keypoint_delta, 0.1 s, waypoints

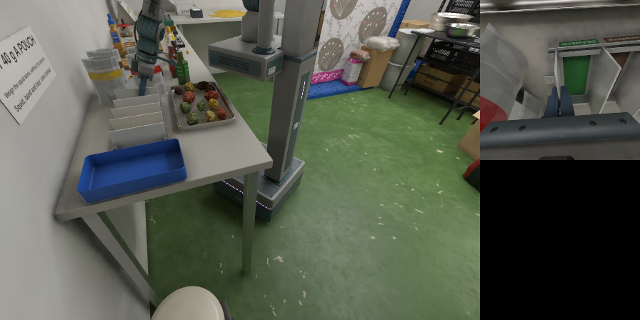R -373 358 791, -36 92 -13, 34 0 -94, 2. Base. Camera 1236, 0 66 75, 100 0 0

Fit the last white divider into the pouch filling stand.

R495501500509504497506504505 B500500501
